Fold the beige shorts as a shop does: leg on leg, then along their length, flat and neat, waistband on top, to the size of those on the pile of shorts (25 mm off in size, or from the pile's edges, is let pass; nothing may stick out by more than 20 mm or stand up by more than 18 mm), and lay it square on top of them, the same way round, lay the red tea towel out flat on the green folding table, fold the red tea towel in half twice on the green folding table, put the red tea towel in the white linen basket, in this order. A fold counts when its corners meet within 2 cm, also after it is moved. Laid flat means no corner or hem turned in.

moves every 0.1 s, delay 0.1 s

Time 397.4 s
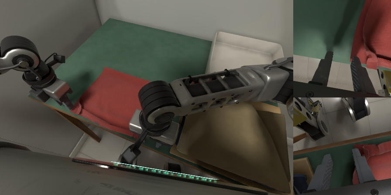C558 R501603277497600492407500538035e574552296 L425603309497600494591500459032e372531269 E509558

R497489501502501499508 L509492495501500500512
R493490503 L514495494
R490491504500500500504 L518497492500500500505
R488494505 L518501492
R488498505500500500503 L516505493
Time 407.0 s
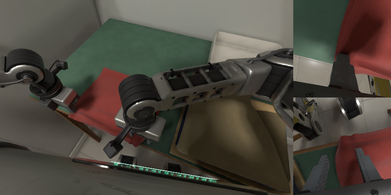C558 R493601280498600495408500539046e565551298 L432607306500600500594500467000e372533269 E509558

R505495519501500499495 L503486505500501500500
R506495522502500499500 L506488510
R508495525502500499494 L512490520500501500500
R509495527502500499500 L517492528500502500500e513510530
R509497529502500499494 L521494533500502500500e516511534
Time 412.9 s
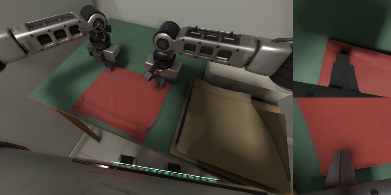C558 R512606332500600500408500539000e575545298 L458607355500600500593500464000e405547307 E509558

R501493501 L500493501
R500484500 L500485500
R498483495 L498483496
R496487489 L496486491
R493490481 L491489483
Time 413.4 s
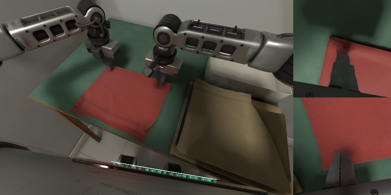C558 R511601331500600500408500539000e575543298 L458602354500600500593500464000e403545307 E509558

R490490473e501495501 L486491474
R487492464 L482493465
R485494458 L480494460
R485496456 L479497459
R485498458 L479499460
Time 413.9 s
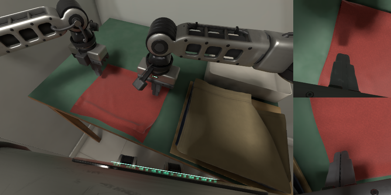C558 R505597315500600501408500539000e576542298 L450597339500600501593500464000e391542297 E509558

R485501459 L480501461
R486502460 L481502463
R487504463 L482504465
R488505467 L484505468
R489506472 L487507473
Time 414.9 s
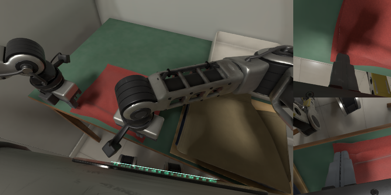C558 R493602282500600500408500539000e563550299 L434603307500600500593500464000e373533271 E509558

R500500500
hold
R500500500
R500503499 L500503500
R500506498 L500506499
R500508498 L500507499
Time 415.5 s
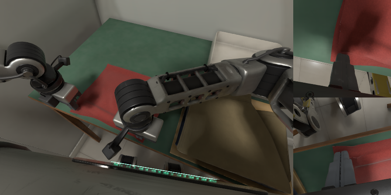C558 R493603281500600500408500539000e563551299 L434604307500600500593500464000e373533271 E509558

R501507498 L500506499
R501504499 L500504500
hold
hold
hold
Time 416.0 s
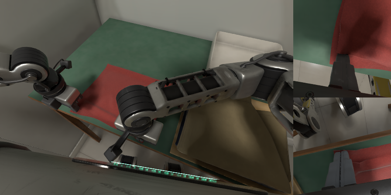C558 R493606280500600500408500539000e563552298 L434606306500600500593500464000e373534271 E509558

R500501500 L500501500
R500502500 L500502500
R500502500
hold
hold
R500501500 L500502500
R500502500
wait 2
R499502498 L499503498
R498502496 L498503495
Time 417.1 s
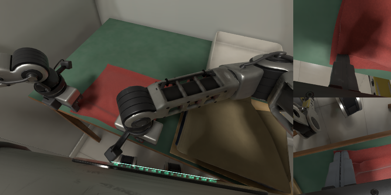C558 R493606280500600500408500539000e563552298 L434607306500600500593500464000e373534272 E509558

R497502494 L497503493
R497502492 L496503490
R496502490 L495503489
R496502490 L495503489
R497502491 L496503490
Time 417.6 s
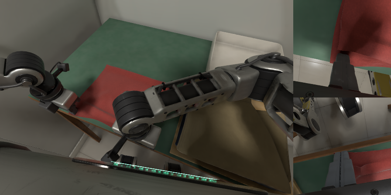C558 R491606278500600501408500540000e561553298 L432607304500600501593500464000e372532269 E509558

R498502493 L497503492
L498503494
R499501497
hold
hold
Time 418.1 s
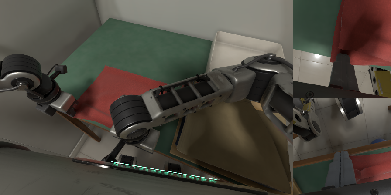C558 R491606276500600501408500540000e559553298 L432607302500600501593500464000e371531267 E509558

R500498499 L499499498
R500495501 L499496499
R502495507 L501496504
R503498512 L503498507
R502502510 L502502506
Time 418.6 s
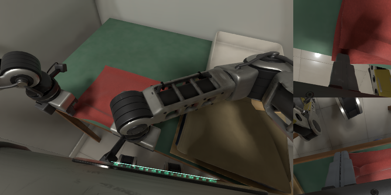C558 R491605277500600500408500539000e560553298 L432605302500600500593500464000e372531267 E509558

R501504505 L501504503
R500505502 L500504501
R500504501 L500503501
R500502500 L500502500
hold
hold
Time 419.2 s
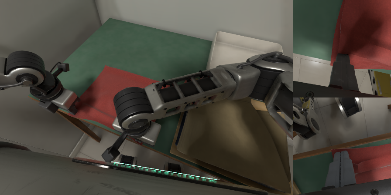C558 R492606280500600500408500539000e561553298 L432607304500600500593500464000e372532269 E509558

R499502498 L499502499
R499502496 L498502498
R498502494 L498502496
R497502493 L497502494
R497502492 L497502493
R497502493 L498502494
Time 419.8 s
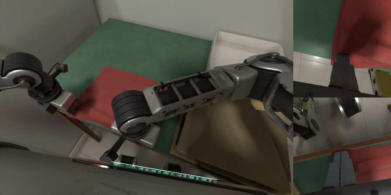C558 R491606278500600501408500540000e560553298 L432607303500600501593500464000e372532268 E509558

L498502496
hold
hold
hold
R499497498 L499498499
R499492500 L500494500
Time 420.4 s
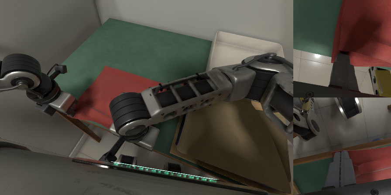C558 R491606277500600501408500539000e559553298 L431607302500600501593500464000e371531267 E509558

R499490508 L502492505
R499491514 L504492509
R500496517 L505494512
R500501516 L505497511
R501505509 L505499511
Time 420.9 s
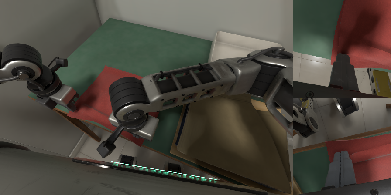C558 R490603283500600500408500539000e560550299 L433603306500600500593500464000e372532269 E509558

R502507503 L504502508
R504506499 L502504505
R505503498 L500505502
R506501497 L500504500
R507501497 L500503500
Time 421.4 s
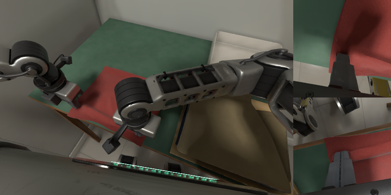C558 R492605284500600500408500539000e562551299 L434604309500600500593500464000e374534273 E509558

R507501497 L500503500
R507501497 L500503500
R506501497 L500502500
R505501498 L500501500
R503500499 L500501500
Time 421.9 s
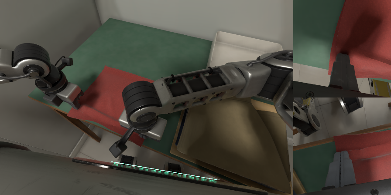C558 R496606282500600500408500539000e566551298 L434606309500600500593500464000e374535273 E509558

hold
R500500500
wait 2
R500502500 L500502500
R500503500 L500503500
hold
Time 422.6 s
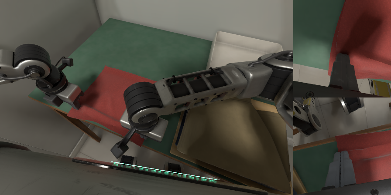C558 R496606282500600500408500539000e566551298 L434606309500600500593500464000e374535273 E509558

hold
R500501500
R500502500
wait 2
R499502498 L499501498
R498501497 L498502496
R496501495 L497502494
R495501493 L496502492
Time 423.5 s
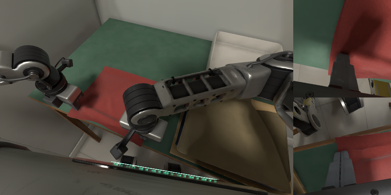C558 R496606281500600500408500540000e566552298 L434606308500600501593500464000e374535272 E509558

R495501492 L495502491
R495501492 L495502490
R495501492 L494502491
R495501492 L494502491
R496501493 L495502492
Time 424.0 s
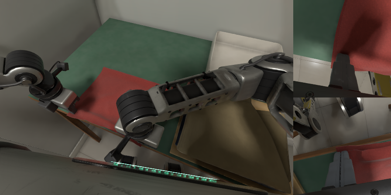C558 R493606278500600501408500540000e563553298 L432606304500600501593500464000e372532269 E509558

R497501495 L496502493
hold
R499502498 L498502497
hold
hold
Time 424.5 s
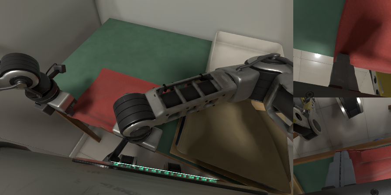C558 R492606277500600501408500540000e561553298 L431606302500600501593500464000e371530266 E509558

hold
R500494499 L499495500
R501487499 L500488501
R505483500 L503484505
R510483500 L505483508
R514486498 L506486512
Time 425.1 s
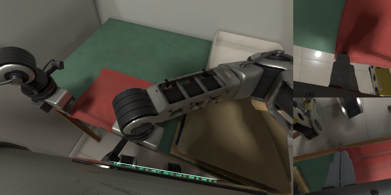C558 R493602276500600500408500539000e562551299 L431602303500600500593500464000e371530266 E509558

R516490496 L507490512
R511494498 L505495508
hold
hold
hold
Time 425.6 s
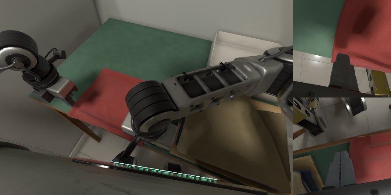C558 R499597275500600500408500539000e567549299 L434598307500600500593500464000e373532270 E509558

R503496505501503501500 L506498504501500500500
R507492510502507501506 L512497509502499500506
R509489514503509502500 L515496512503499499500e507505516
R510488515503509502506 L517496513503499499505
R510488515503510502500 L519496514503499499500
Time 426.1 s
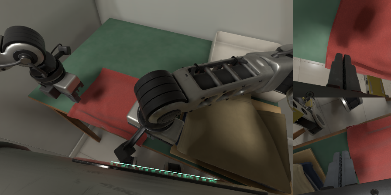C558 R502593280498600504413496549006e571547298 L439596311501600503594500465004e374534275 E509558

R511489516504511502500 L521496515504499499504
R511490515504512502500 L522495517504499499500
R512492514504513502504 L523494517504499499503
R512494515505514503500 L525494519505499498500
R513494516505514503500 L527494520505499498500
